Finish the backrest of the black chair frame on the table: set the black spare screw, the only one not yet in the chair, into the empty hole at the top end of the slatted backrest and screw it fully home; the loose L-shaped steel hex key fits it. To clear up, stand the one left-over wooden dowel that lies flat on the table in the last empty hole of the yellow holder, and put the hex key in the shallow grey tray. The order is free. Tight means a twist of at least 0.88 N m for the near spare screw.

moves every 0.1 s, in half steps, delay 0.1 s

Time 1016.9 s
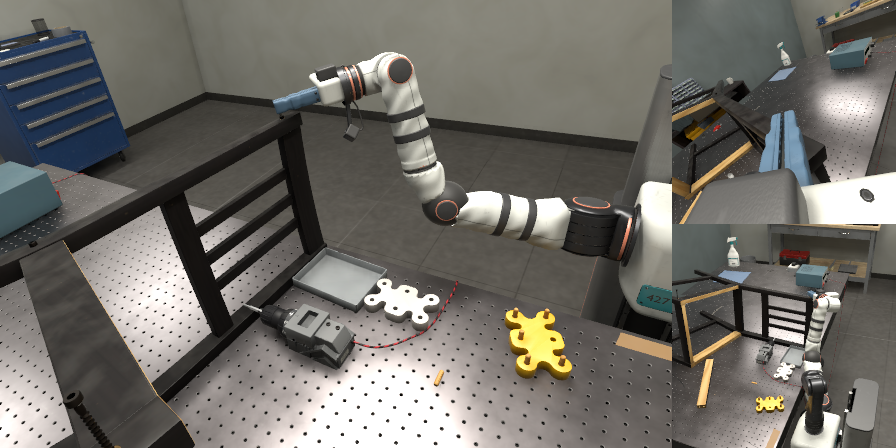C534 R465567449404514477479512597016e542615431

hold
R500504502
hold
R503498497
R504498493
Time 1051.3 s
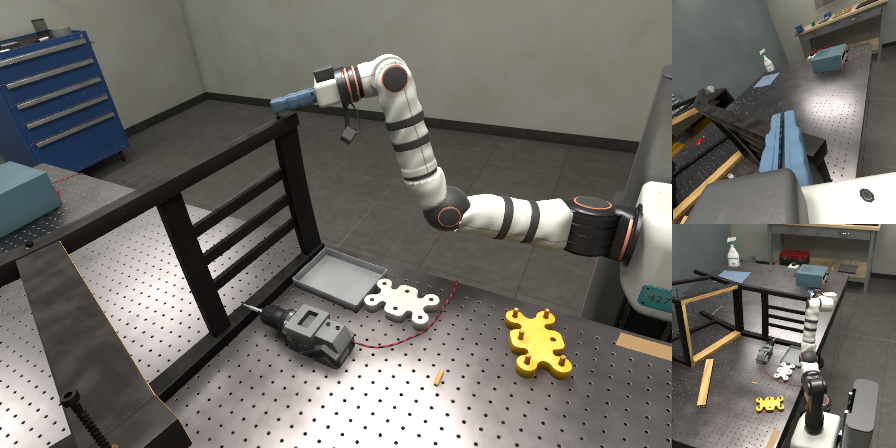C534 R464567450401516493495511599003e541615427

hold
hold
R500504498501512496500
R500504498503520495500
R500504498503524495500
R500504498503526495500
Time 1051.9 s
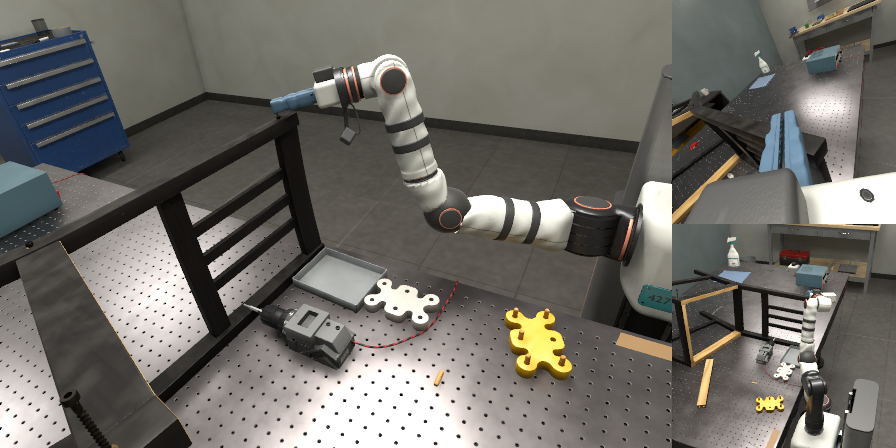C534 R464567450401517499501510599003e541615426

hold
R500504498503514497500
hold
hold
hold
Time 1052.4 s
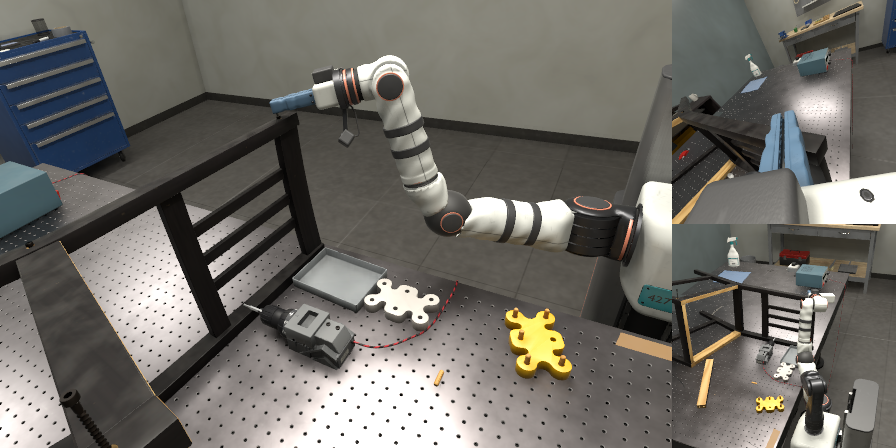C534 R464567450402517506508509599003e541616423

R500504498503514497500
R500504498503520497500
R500504498503520495500
R500504498501514496500
R501504496499508498500
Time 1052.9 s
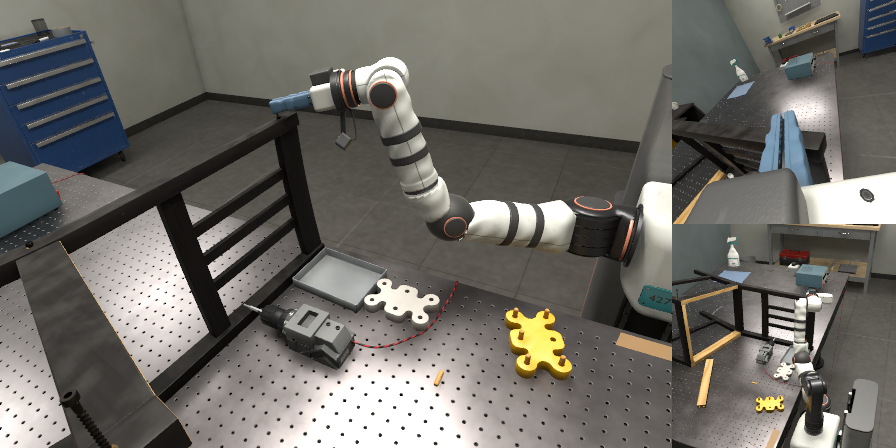C534 R464567450404518520522507597003e541615419

hold
R501504496
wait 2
R500504498501508496500
R500504498501514496500
R500504498501516496500
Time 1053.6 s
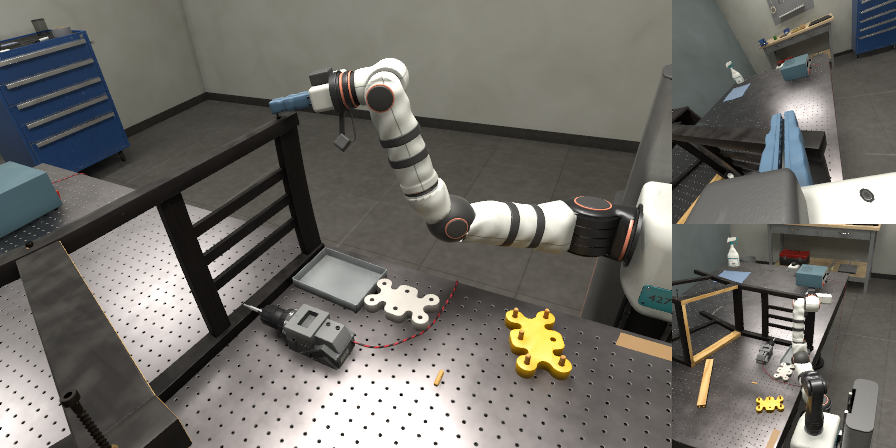C534 R464567450405519525527506596003e541615417

R500504498501514496500
R500504498500510498500
hold
hold
hold
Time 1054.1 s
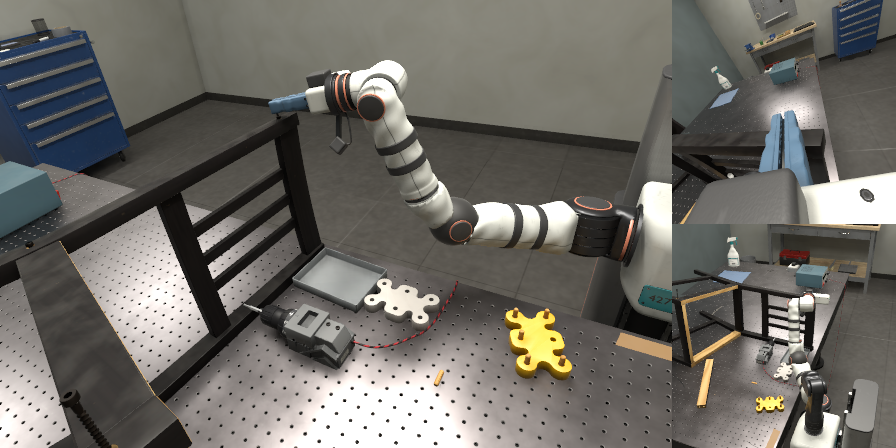C534 R464567450407519533534506594003e542614415

hold
R500504498501512496500
R502502499501520496500
R502502499501520496500
R502500499501516496500
hold
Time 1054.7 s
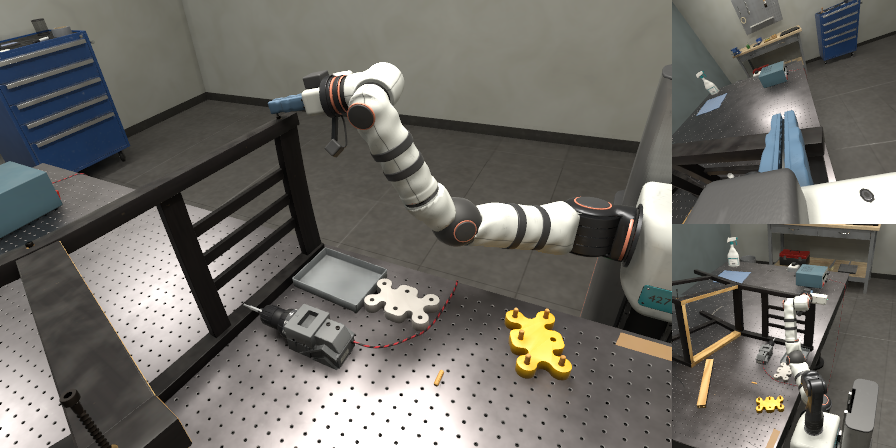C534 R463567451413521545546503589003e543612411

R502496499500504500500
hold
hold
hold
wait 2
R500494498
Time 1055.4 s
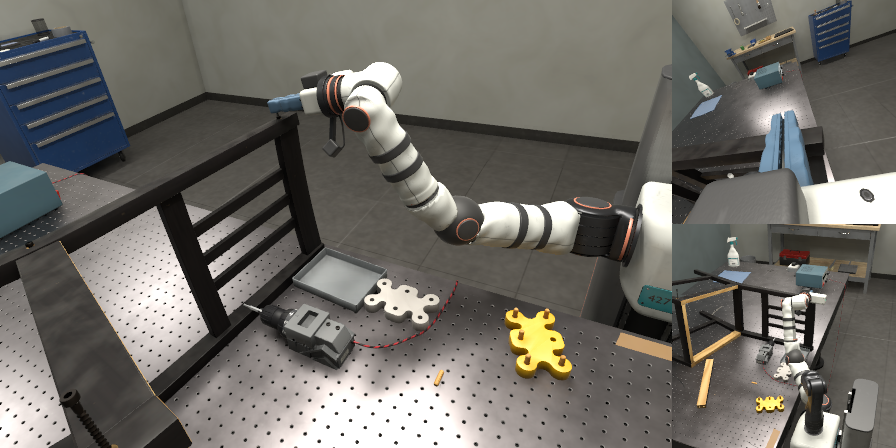C534 R463566451414521546548503588003e543611411

R500492500
R500488500497500495500
R500484502496500493500
R502486500497500495500
hold
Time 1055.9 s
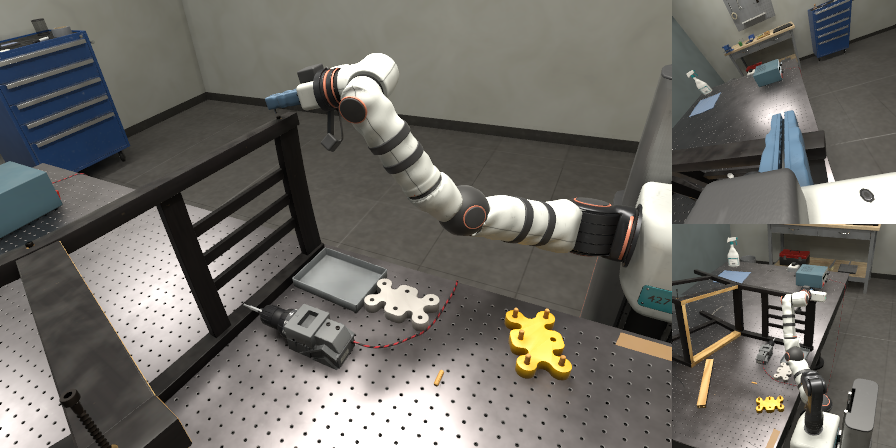C534 R463564451415525546548503588003e545604410

hold
hold
R519498488505504505500
R536498478510508510500
R539506472512510511500
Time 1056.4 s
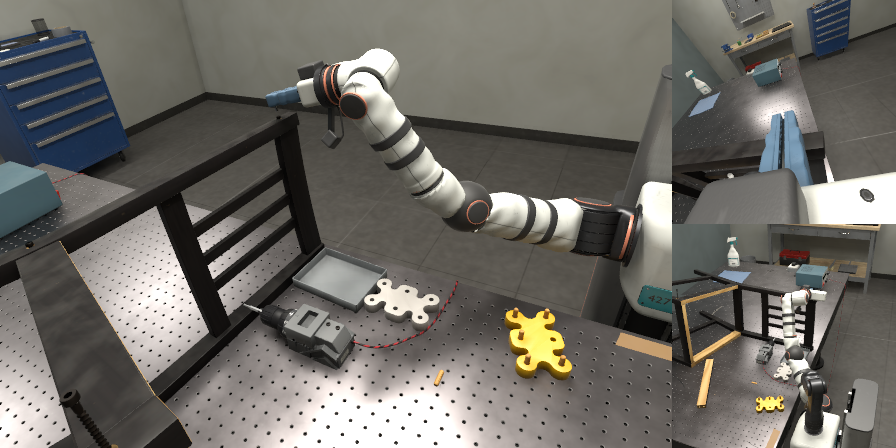C534 R465563449415522548550502587003e544609408

R534518477510508510500
R521536488
R509548498
R501548502
R497540503
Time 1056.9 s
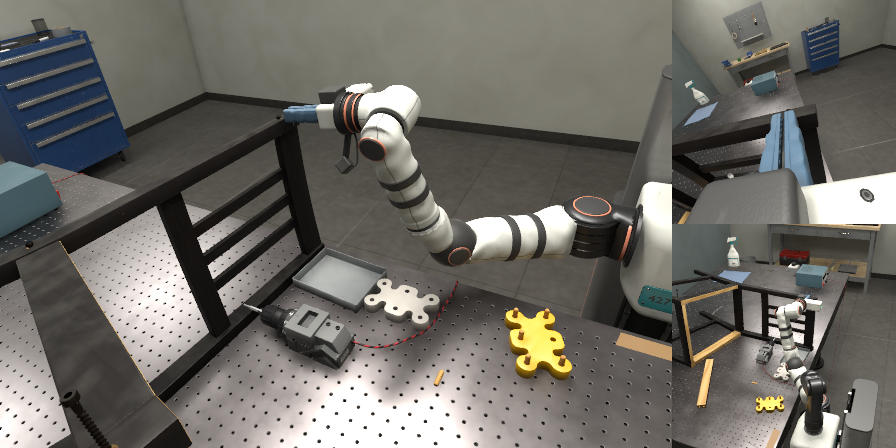C534 R471571445416514553554501584003e541625412

R491522504
R486508507
R483500504502498500500
R479500501
R475502502500496502500
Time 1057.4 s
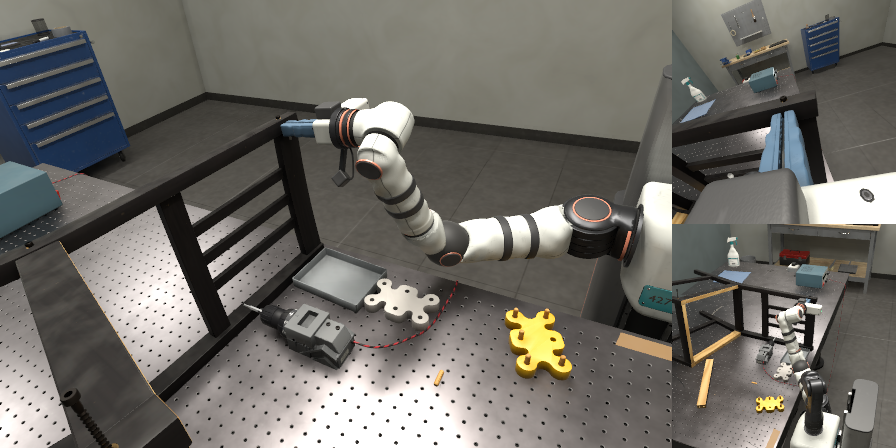C534 R468576446416514553553500585003e540629419

R473502500
R473502500500496500500
R474502498
R474502498502496500500
R476502498
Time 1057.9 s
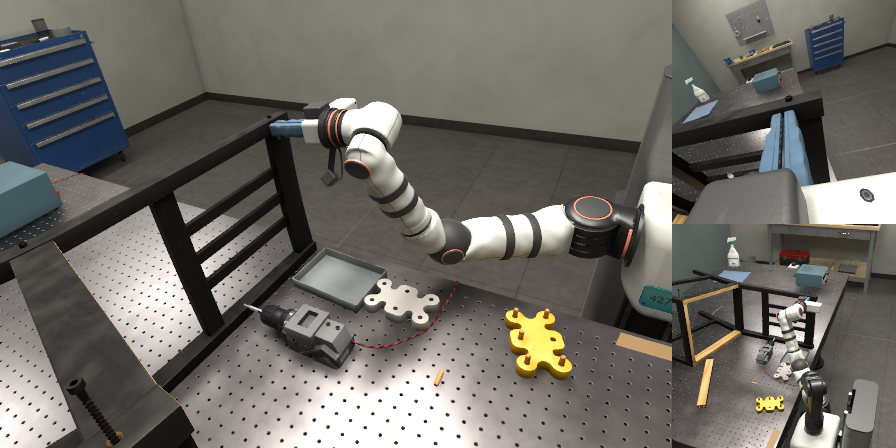C534 R463576447415513551552500586003e540628417

R484502498500496500500
hold
R494504499
hold
R494504501
R484504500500498500500
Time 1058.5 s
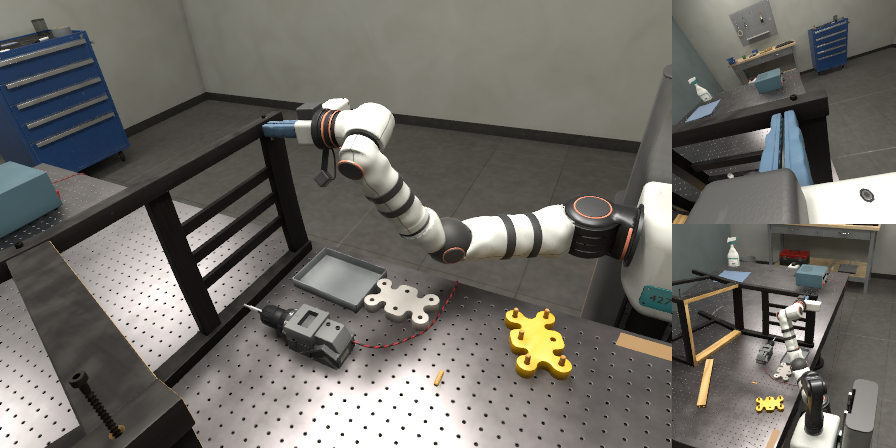C534 R460576447414512549550500587003e540627417

R473502500500496500500
R467504499500494500500
R468502497500494502500
R468502497
R468502497501496502500
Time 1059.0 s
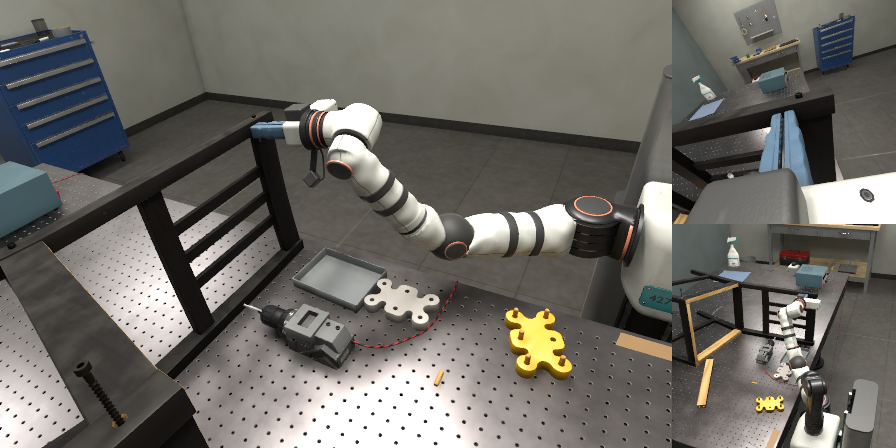C534 R453576447413512547547500588003e541622415

R468502497501494502500
R467502499500494502500
R470502497500494500500
R470502497
R467502499500496502500
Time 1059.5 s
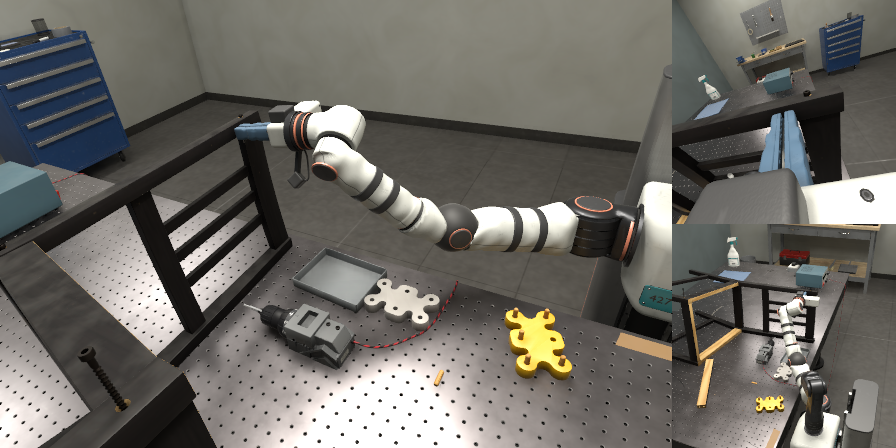C534 R445576447411511544544500590003e542615414

R472502496500494502500
R494502492
R515504489
R527500488
R529494488
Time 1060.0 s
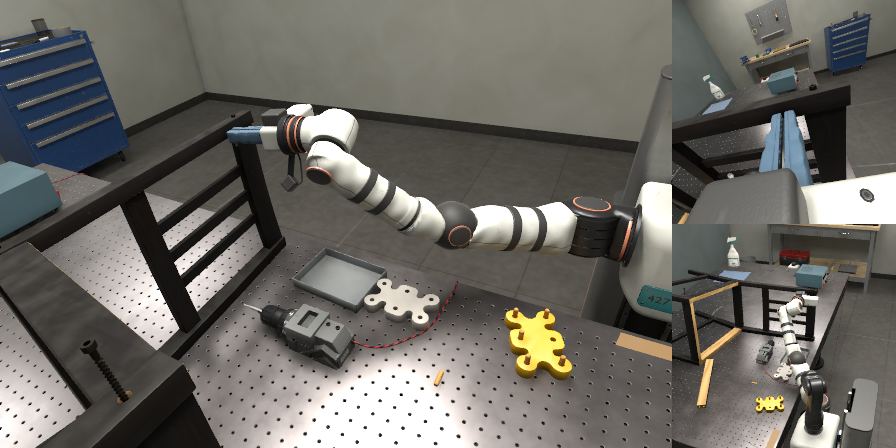C534 R443577445409510541541501591003e542616414

R520496492
hold
hold
hold
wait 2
R504496501
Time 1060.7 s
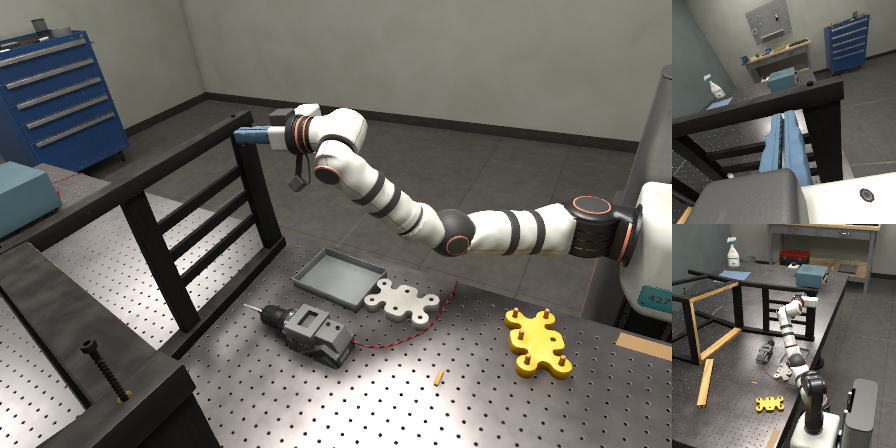C534 R446577444409510541541501591003e541620413

hold
hold
hold
R512498519500500498500
R521498542
R530496558499500498500
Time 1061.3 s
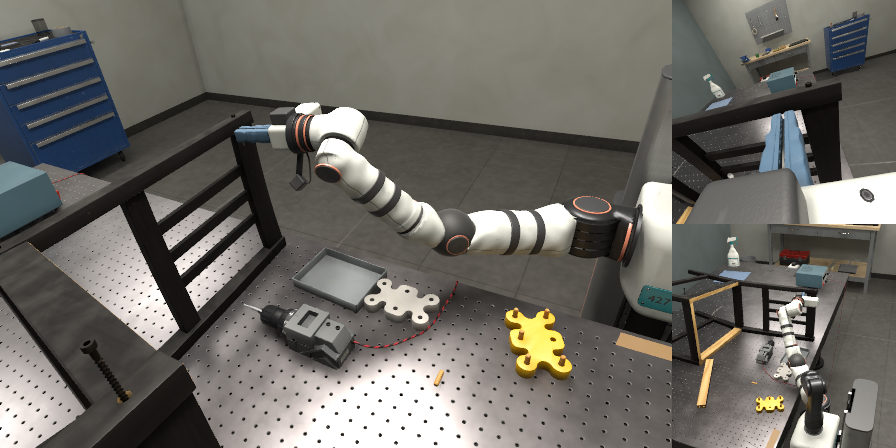C534 R447576445410510541542500591003e541620414

R532496565499500498500
R534494567499500498500
R530494564499500498500
R514496555499500498500
R494498542
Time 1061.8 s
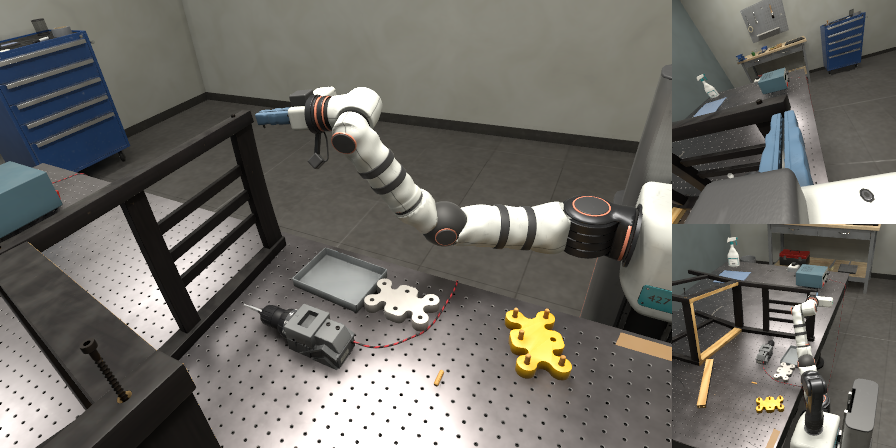C534 R455575464410513541541500591003e541622428

R478500526
R470500514500502500500
R476498497
R486496482
R491496475
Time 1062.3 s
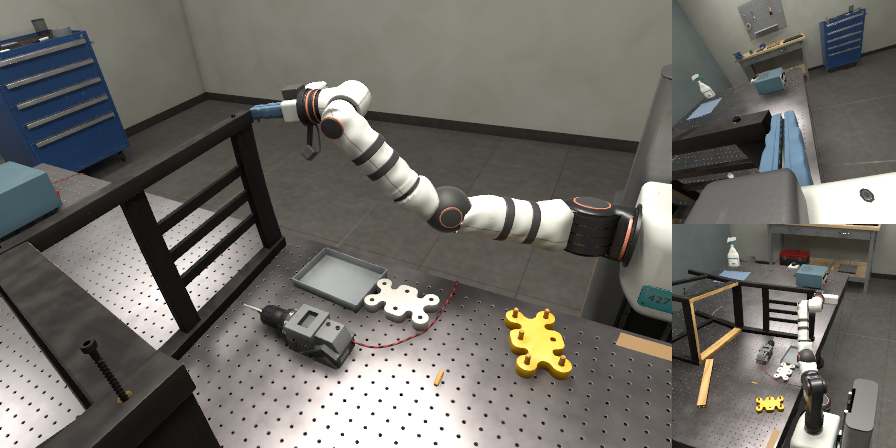C534 R449575469410514541541501591003e542613424

R495498476
R493498470
R490498465502496500500
R487498458
R487498460
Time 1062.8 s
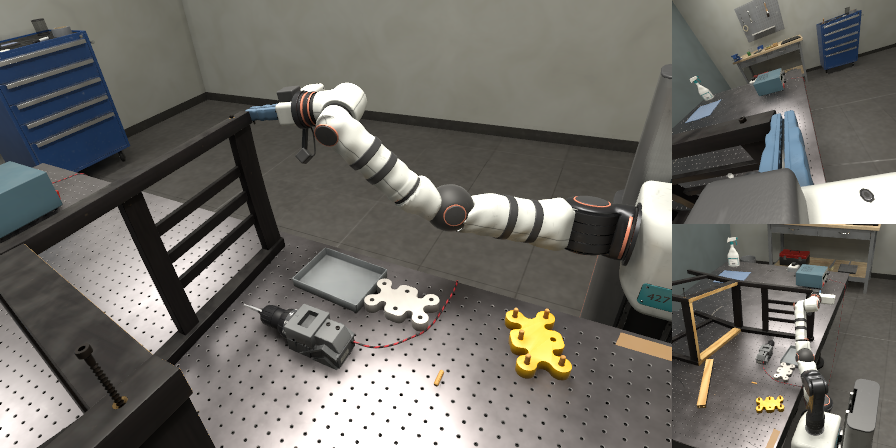C534 R448575467411514543543501590003e542612422

R490498465
R492498472
R492498472
R494498472
R505500487
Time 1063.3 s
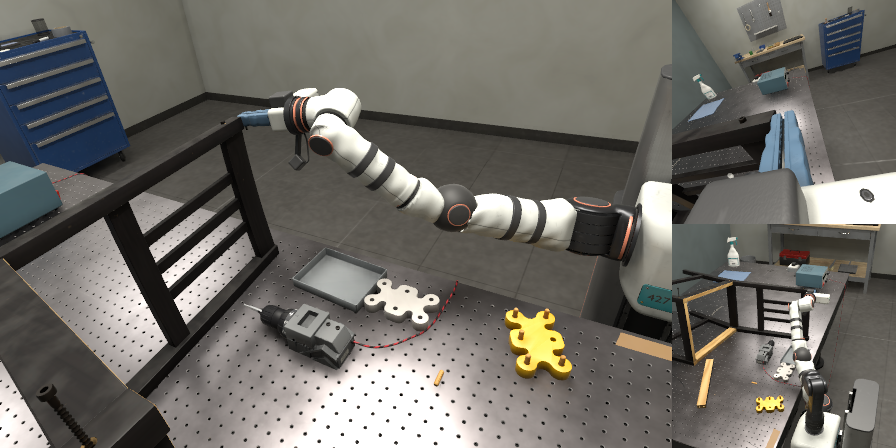C534 R445575460411514542543501590003e542610419

R514500501
R513498507
R507498506
hold
R504500501
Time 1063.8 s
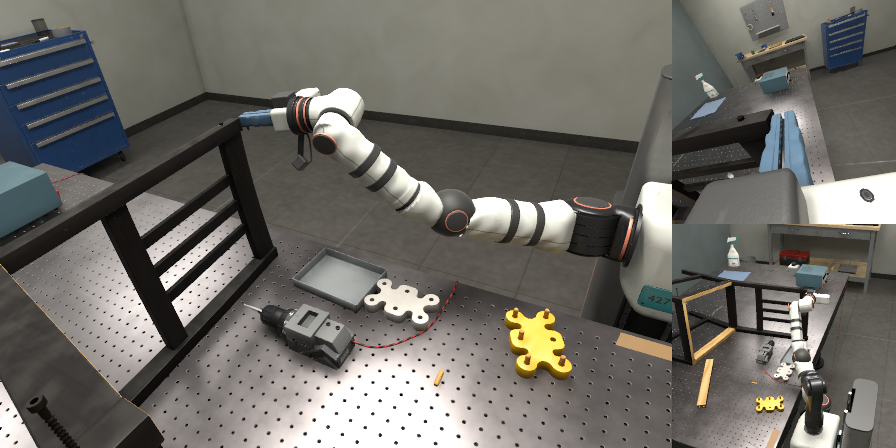C534 R446575460410514541541500591003e542613419

R502500499
hold
hold
hold
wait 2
R525494491
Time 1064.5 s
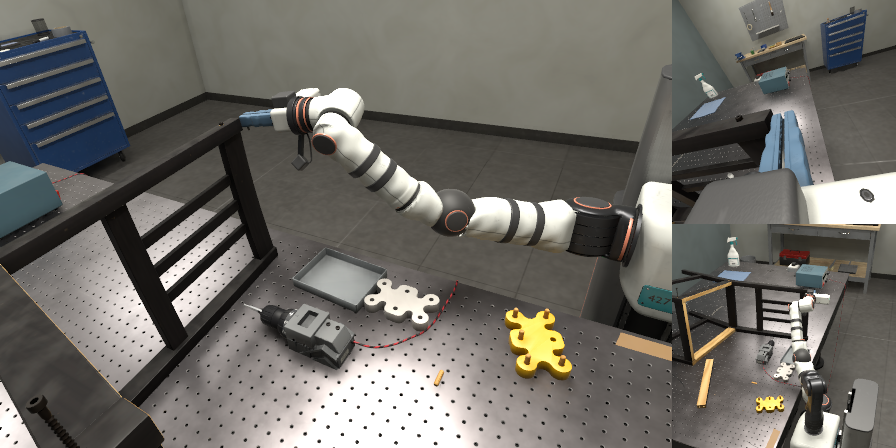C534 R446575460410514541542500591003e542613419

R547488484502500500500
R552482481512504501500
R542476485526508502500
R522468493546514506500
R502464499561518510500
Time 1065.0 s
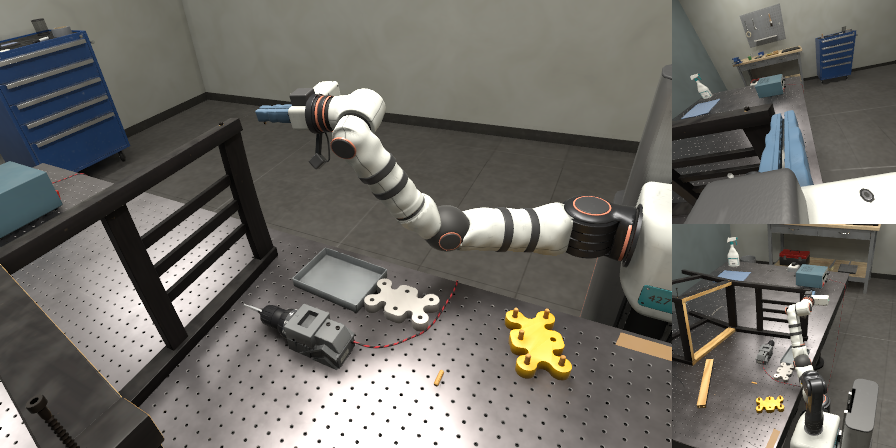C534 R456570456413503549548483586003e540624421

R491464494570518510500
R488466483574514509500
R485470466575512505500
R484476453575508503500
R481482440576504501500
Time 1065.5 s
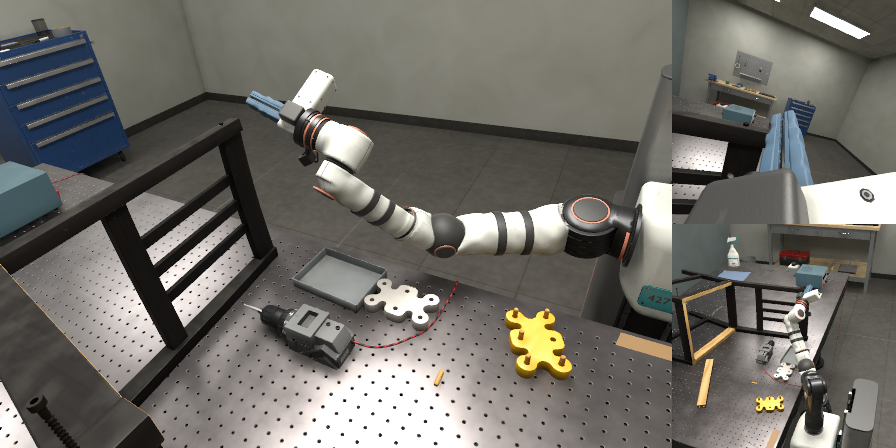C534 R453563451420467550559441555003e540630426

R478490435576504499500
R475502431575502495500
R474516428567498493500
R479518442553498494500
R485514458538498494500
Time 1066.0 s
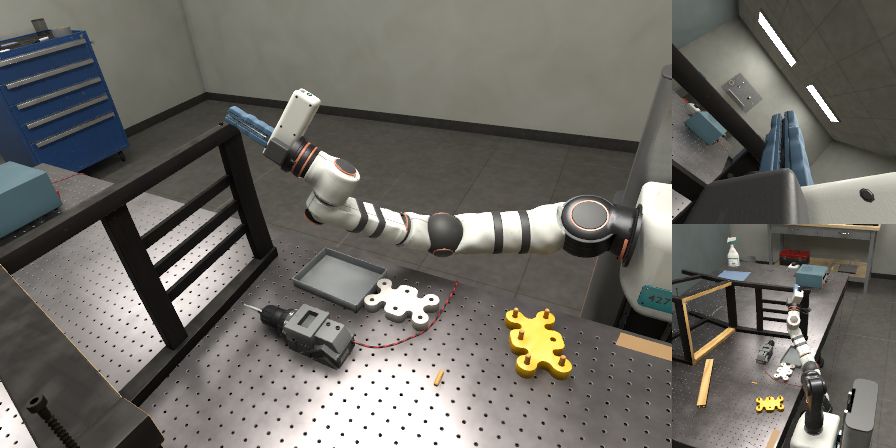C534 R446564433419445521557418502003e541634432

R495508478520498494500
R502502492507498497500
hold
hold
hold
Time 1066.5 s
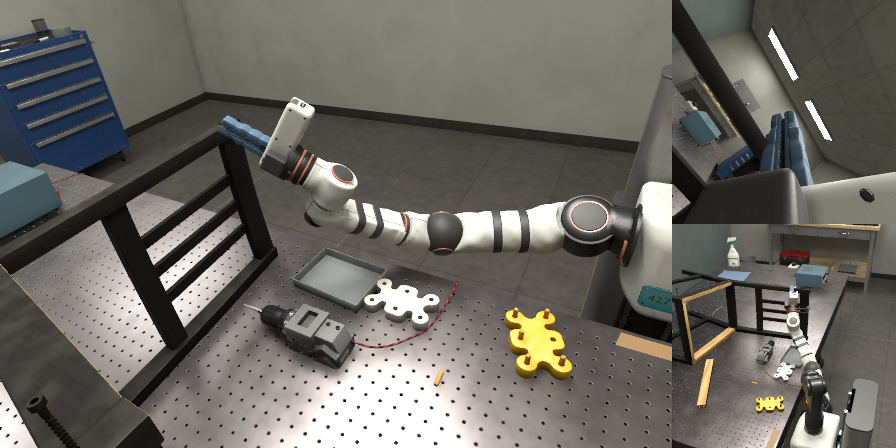C534 R445565430418445515555417495003e542635433

hold
R504496501
hold
hold
R504498499
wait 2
R505496497504500501500
R505492489518496500500
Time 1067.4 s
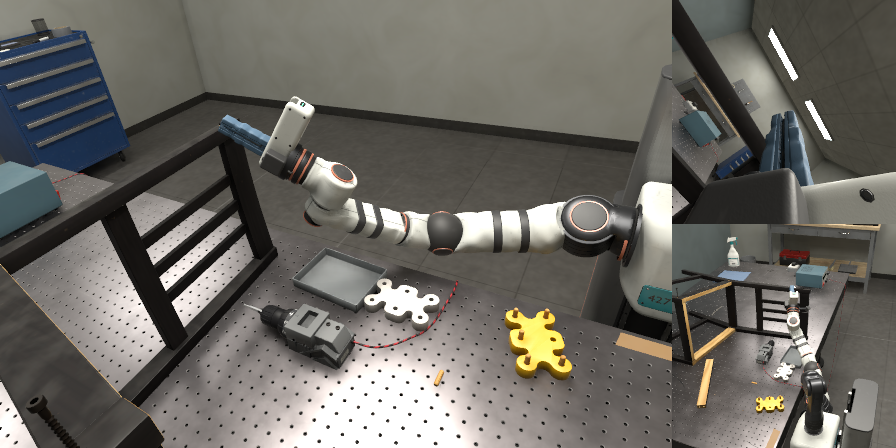C534 R445565430418445515555417495003e542634433

R505488479538492496500
R505490477542492495500
R505494481530494497500
hold
hold
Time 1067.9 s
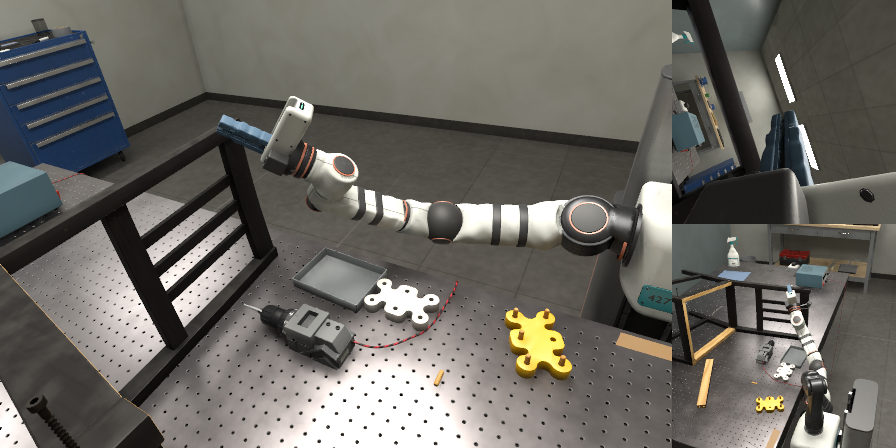C534 R444563426416446496553419475003e543632439

hold
hold
R506498493509498498500
R506502481528496494500
R507510463554492490500
R510522449572488482500
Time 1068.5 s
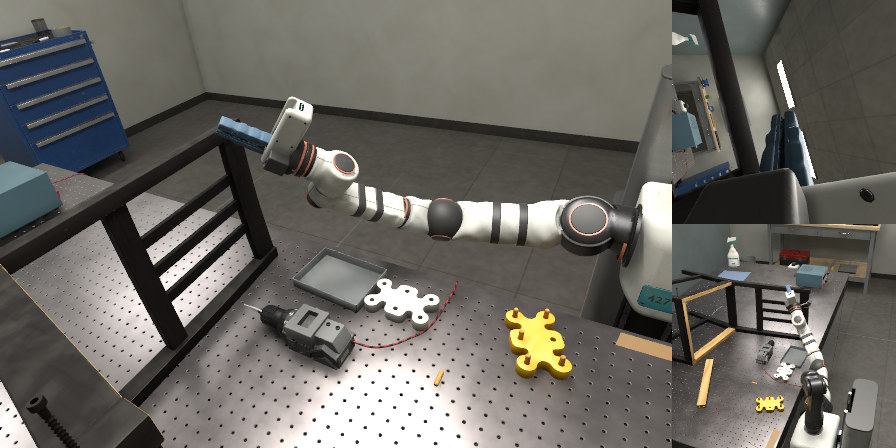C534 R445564423415449486552422465003e544629444

R515534446579488477500
R519538455571488477500
R517532471547492482500
R509516486523496491500
R505504495
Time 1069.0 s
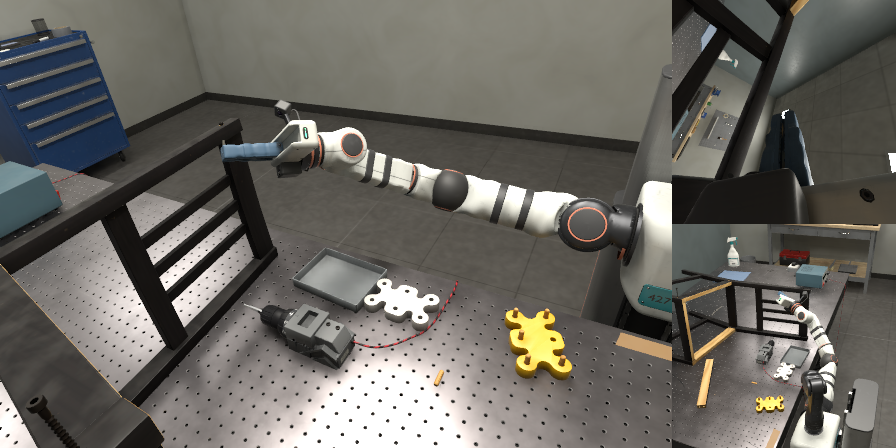C534 R447572412411480458545445430003e548619452

hold
hold
hold
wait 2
R502502499
hold
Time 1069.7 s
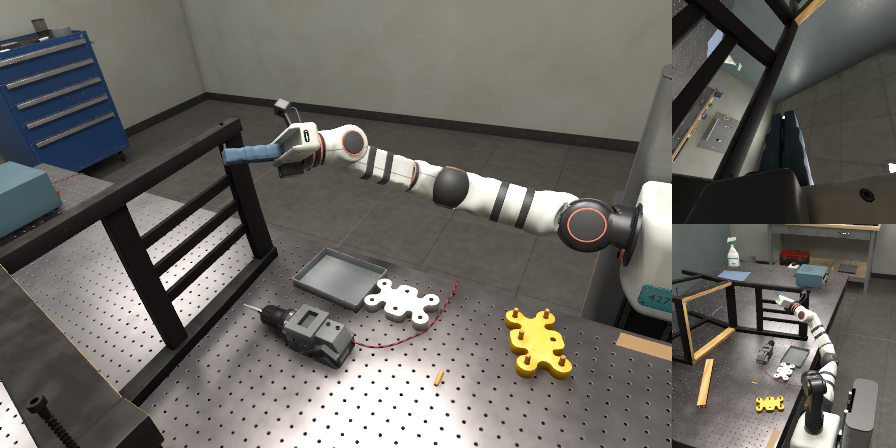C534 R447572412411481458545446429003e548619452

hold
R504498499
hold
R505500497
R506506493507498497500
R511522486523496489500
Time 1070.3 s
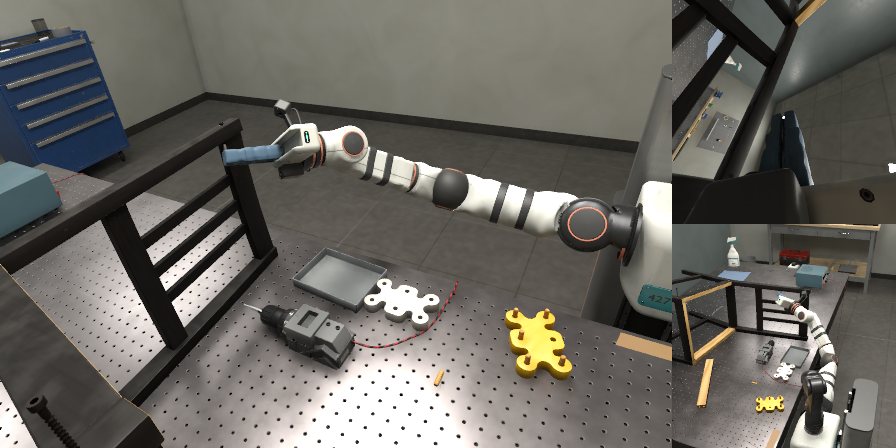C534 R447573412411482457545446429003e548620452

R521542480544496479500
R531560481564496472500
R540570489578496465500
R549572499588500459500
R559568510592504456500
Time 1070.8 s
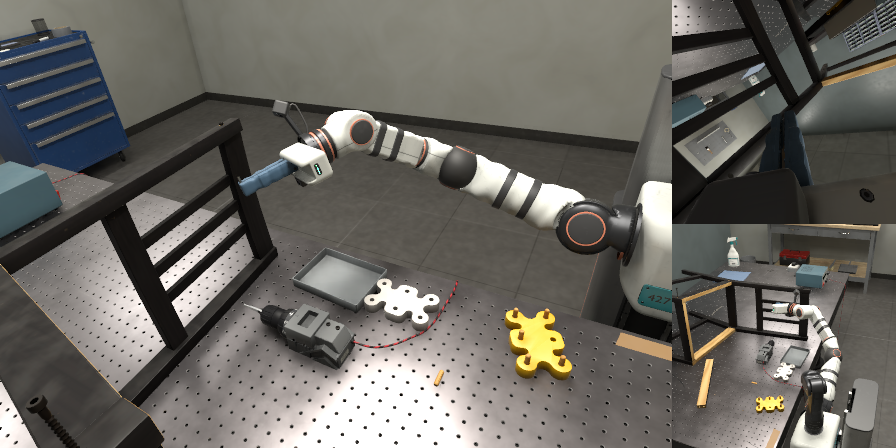C534 R455589408415534461537488408003e554604454

R563556519586508458500
R562542523568512462500
R553526520548512472500
R536514514528510484500
R517506506
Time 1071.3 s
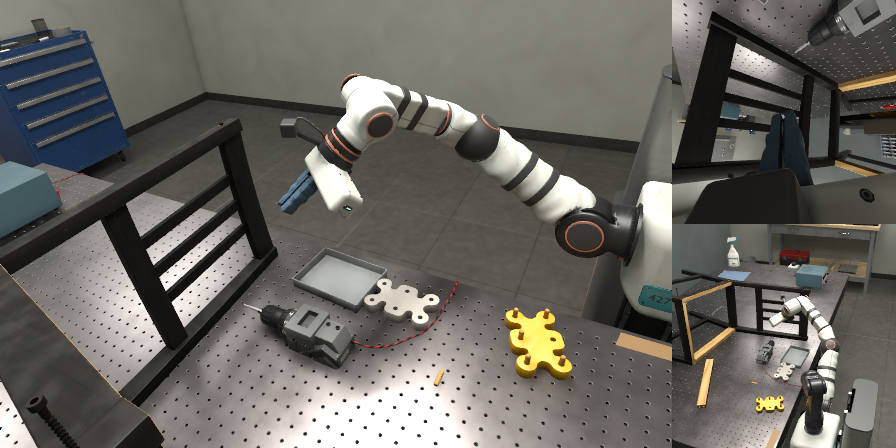C534 R469599413428569498532531411003e559589447

hold
hold
R502498499500500500500
R502498499
R501508502503498497500
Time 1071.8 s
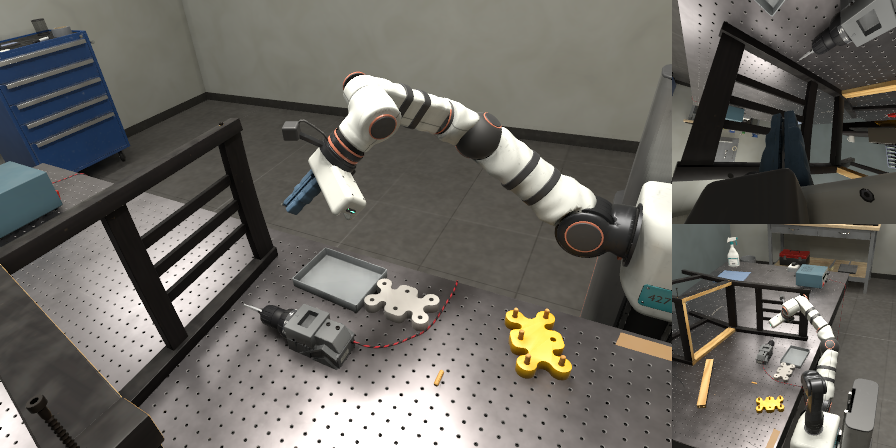C534 R470600414429570500532532411003e559588446

R504532511510496490500
R505558522519496482500
R509578531525494473500
R514592536530492468500
R520598537531492464500
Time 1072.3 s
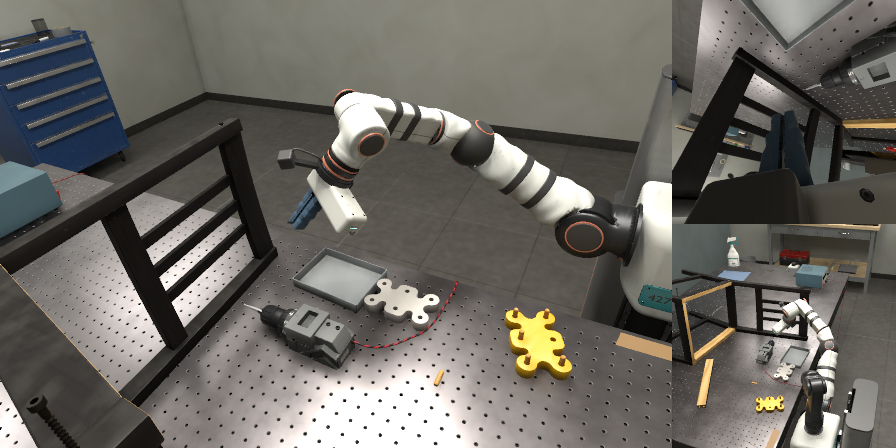C534 R471617420443581510544540420003e555594447

R526596539529490462500
R528590539529490462500
R527578535526492467500
R523556526518494475500
R517532516510496484500
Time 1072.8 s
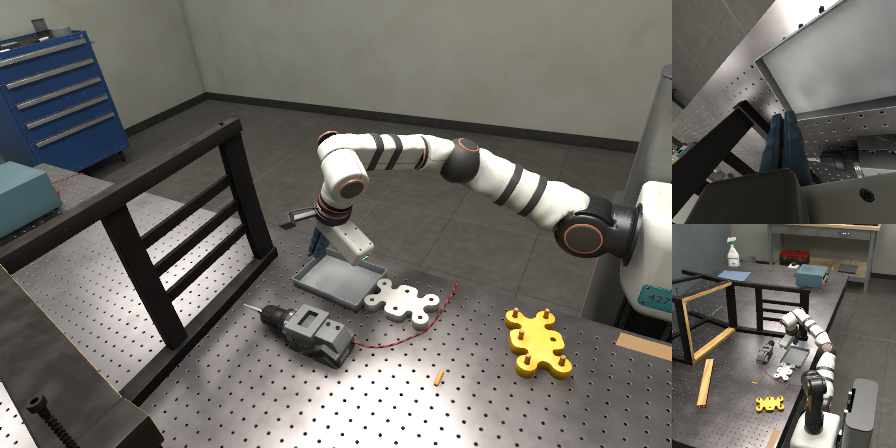C534 R477639430468591527563542434003e551602447

R510514509
R505504503502500499500
hold
R502498499
hold
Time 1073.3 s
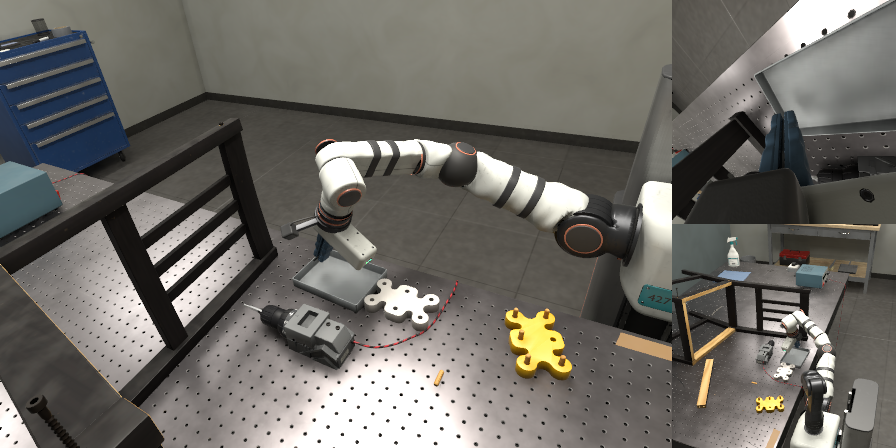C534 R478641431471591529565541436003e550603447

hold
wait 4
R497520503
R494540507
R492542508
R492534506
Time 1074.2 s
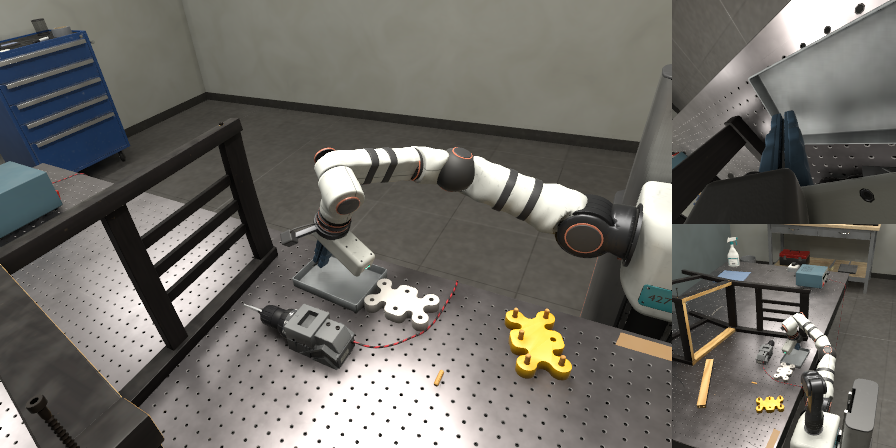C534 R477647432471591529565541436003e550607448

R492524506500500500500
R490514508
R483506510
R478502513500500500500
R476500515
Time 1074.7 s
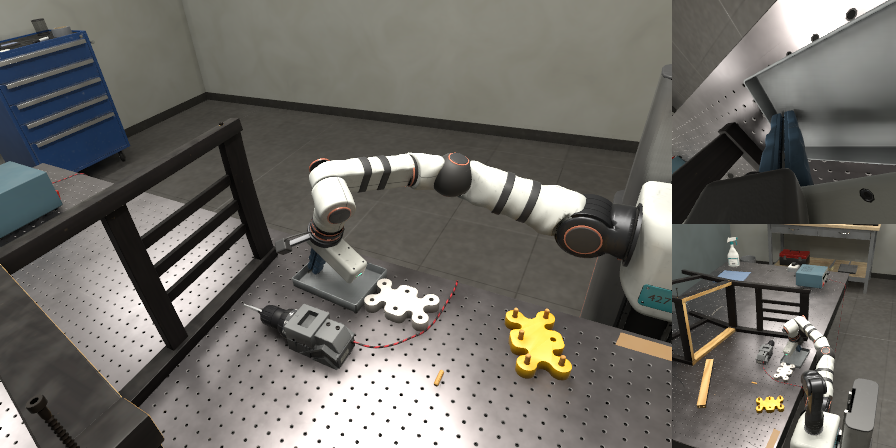C534 R472652435472591529565540436003e548608445

R476498515
R476498515
R476498515
R478498515500500500500
R481498512
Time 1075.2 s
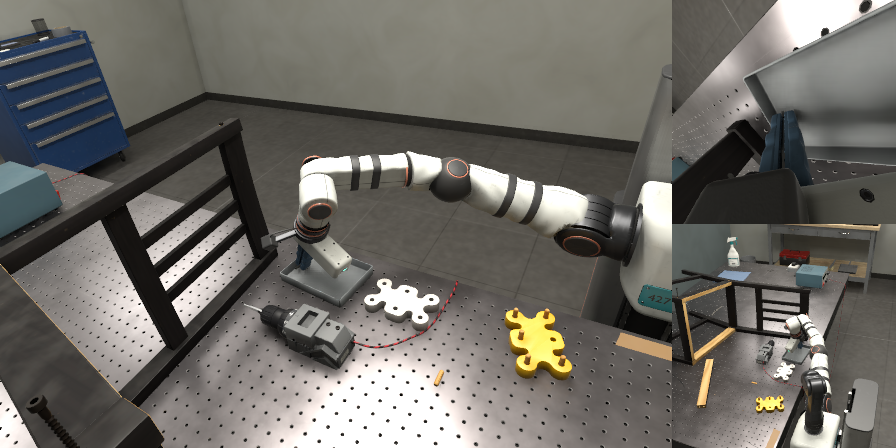C534 R466652439472592528565540435003e546607439

R491498504
R502498499
R507498497501500502500
hold
hold
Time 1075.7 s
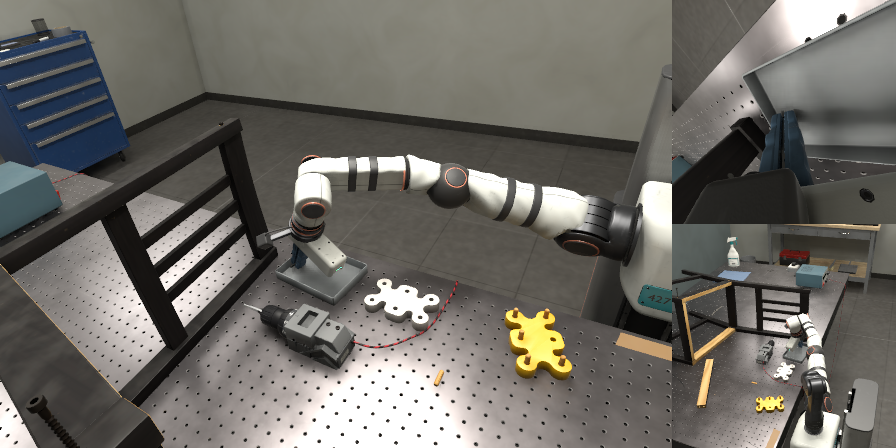C534 R464652440471591529565541436003e545608435

hold
hold
hold
R506498499
hold
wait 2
